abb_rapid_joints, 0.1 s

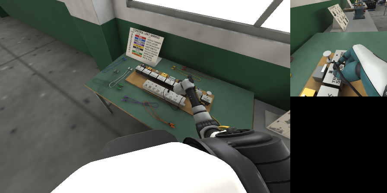R joints 12 27 81 145 96 -36, 415 -534 108, 41 -60 -69, -76 -64 11, 1, tips 14 36 124, 16 60 125, 6 45 62, -10 43 56, -22 42 51. Torso joints 433. Base. Head -12 57. Camera 60 -19 762, 52 -11 -84, -21 -98 0
MoveAbsJ [11.6,27.4,81.1,145.5,95.6,-36.2], vmax, fine, tool0;
g_MoveTo 1.4;
Set_thumb [14.2,36.1,124.5];
Set_index [15.8,60.2,125.4];
Set_middle [6.5,44.8,62.3];
Set_ring [-9.9,43.4,55.6];
Set_little [-22.0,42.2,50.7];
Set_torso [433.1];
Set_base [0.0,0.0,0.0];
Set_head [-12.3,57.4];

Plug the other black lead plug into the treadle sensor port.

MoveAbsJ [13.4,29.2,77.6,149.0,93.0,-34.3], vmax, fine, tool0;
g_MoveTo 0.0;
Set_thumb [15.7,46.5,121.4];
Set_index [17.3,49.8,122.2];
Set_middle [6.5,44.9,62.3];
Set_ring [-10.0,43.6,55.5];
Set_little [-21.6,42.3,50.7];
Set_base [-0.1,-0.1,0.0];
